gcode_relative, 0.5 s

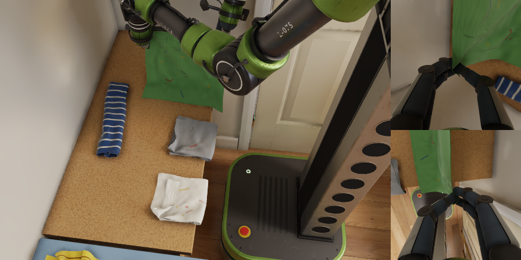R 293 -194 939, 22 -18 -96, 0 -98 19, 0, tips 0 -5 146, 12 3 147, -12 3 147. L 510 -193 937, 8 -67 -73, 0 74 -68, 0, tips 0 4 145, 12 -4 147, -12 -5 147. Base. Camera 229 659 1697, 10 -56 -82, -99 -14 -3

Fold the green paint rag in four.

T1 G91 G1 X0.1 Y-32.4 Z-29.8 A-2.2 B0.2 C0.2 S0.0
T2 G91 G1 X0.1 Y-32.6 Z-29.6 A0.2 B0.6 C0.0 S0.0
